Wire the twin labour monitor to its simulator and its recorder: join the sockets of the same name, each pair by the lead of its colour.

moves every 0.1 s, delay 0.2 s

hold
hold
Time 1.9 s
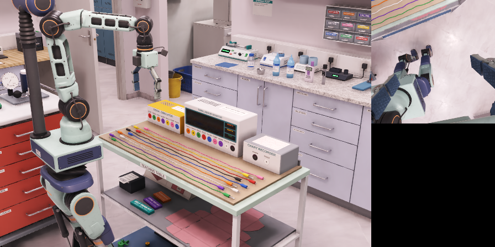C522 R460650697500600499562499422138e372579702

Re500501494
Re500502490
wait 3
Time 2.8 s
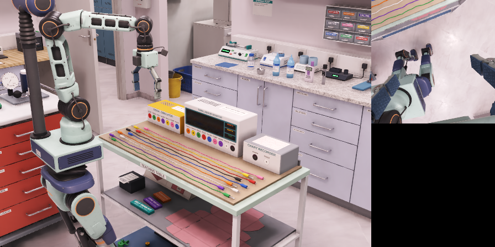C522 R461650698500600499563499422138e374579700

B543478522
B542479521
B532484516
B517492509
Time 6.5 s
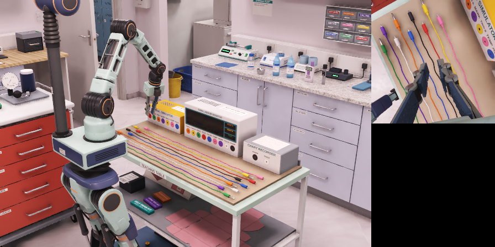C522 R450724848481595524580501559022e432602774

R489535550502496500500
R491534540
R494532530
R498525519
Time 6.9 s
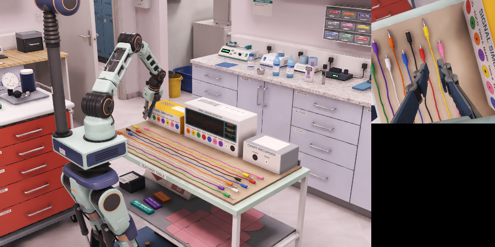C522 R444739870476594524573501568022e434620790

R500517511
R501508505
hold
R501500500
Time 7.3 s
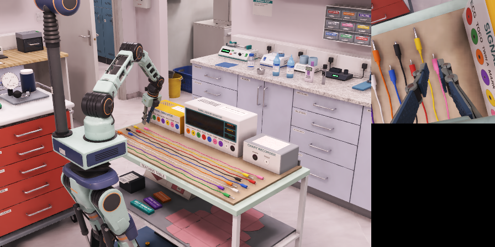C522 R443748877476594524573501568022e434628795

hold
hold
R500502500
R500505500
R501506500
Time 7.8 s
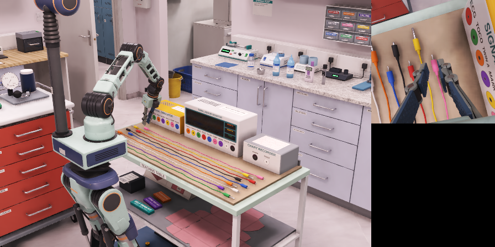C522 R443749877477594525573500568022e435628795

R501506500
R501506499
R500506500
R500506500
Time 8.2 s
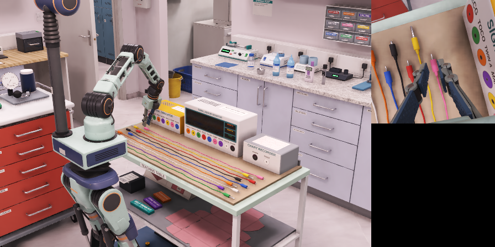C522 R443751877477594525573500568022e435629796

R500505500
R501505500
R501506500
R500506500
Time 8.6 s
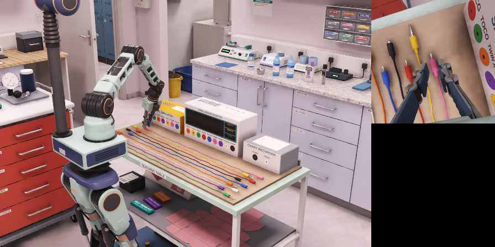C522 R443754877477594525573500568022e436631796

R500506500
R500505500
R500506500
R500506500
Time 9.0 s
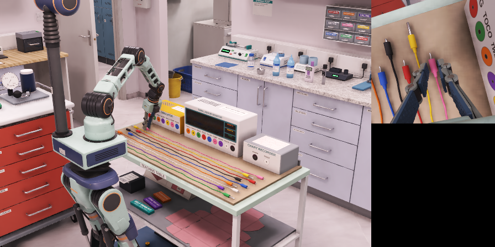C522 R443756877477594525573500568022e436633797

R500506500
R500500500
hold
R500500500
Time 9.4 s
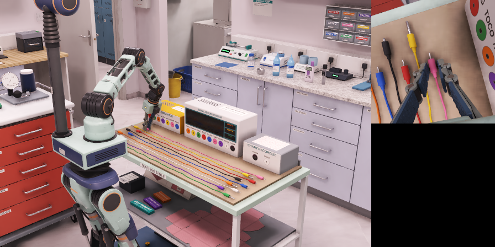C522 R443757877477594525573500568022e437633797

hold
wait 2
R499500500500500500479
hold
hold
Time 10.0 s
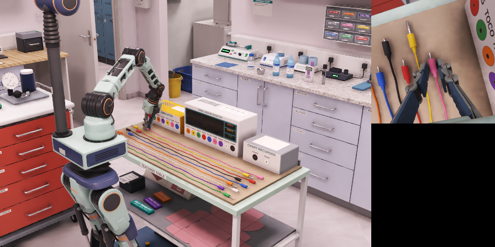C522 R443757877477594525573500568021e436633797

hold
hold
hold
hold
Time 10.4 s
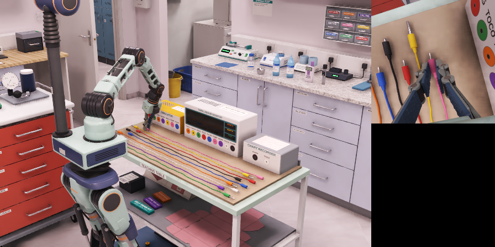C522 R443757877477594525573500568013e436633797

hold
R500490499
R501479499500502500500
R502470498500513500500
R503469497500525500500
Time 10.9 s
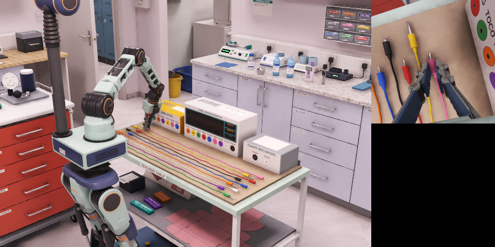C522 R443754877477594525573500568013e436630796

R506472493500531500500
R510478490499533500500
R514485487499533500500
R515489485500533500500
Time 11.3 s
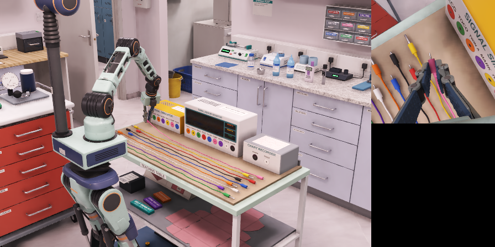C522 R445742874488594532593500537013e427616790

R516493484500533500500e471488497
R517497483499533501500e468494501
R517501483499533500500e469499504
R519502483499533500500e469502506
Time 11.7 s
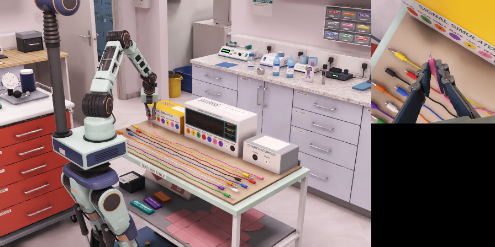C522 R452738868504594534599500488013e416611789

R521505483499533500500
R523509485499531500500
R523516491500524499500
R522520499500515499500
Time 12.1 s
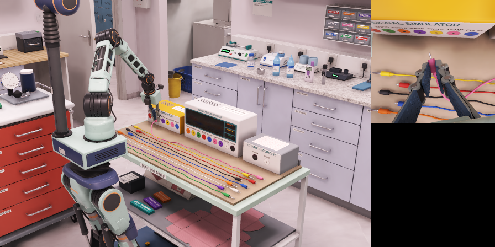C522 R461739860519594528582500442013e404614792

R516519504500507500500
R510514505500502500500
R504507503
hold
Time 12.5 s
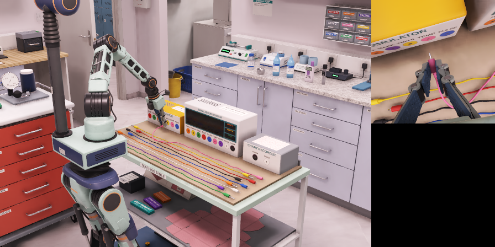C522 R469746860525594523569500427013e405622798

hold
hold
R501500501
R503500502
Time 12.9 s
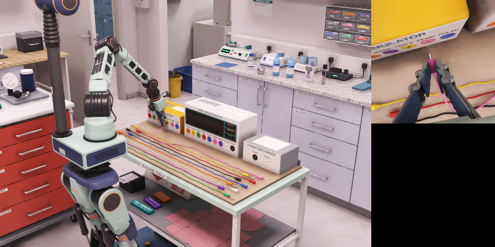C522 R470747861525594524569500427013e405622798

R505500503
R505500503
R505499503
R505499503
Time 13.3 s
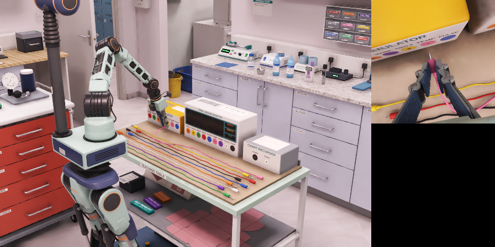C522 R471747862525594523569500427013e406623798

R505499503
R504500504
R504500504
R504500503
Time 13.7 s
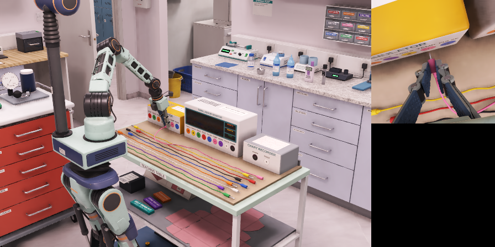C522 R473747863525594523569500427013e408624799

R504500504501500500500
R504500504
R504500504
R505500504
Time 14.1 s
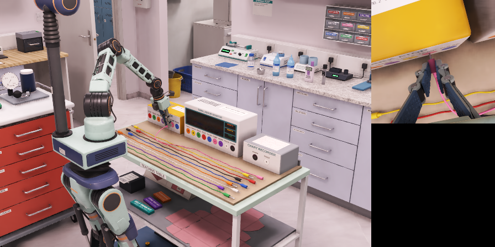C522 R475747864525594524569500427013e409625800

R505500505
R505500505
R506500506
R507499507
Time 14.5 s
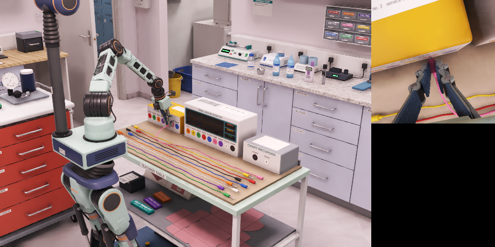C522 R476747866524594524569500427013e410627800

R508499507
R508499507
R510499509
R511498510
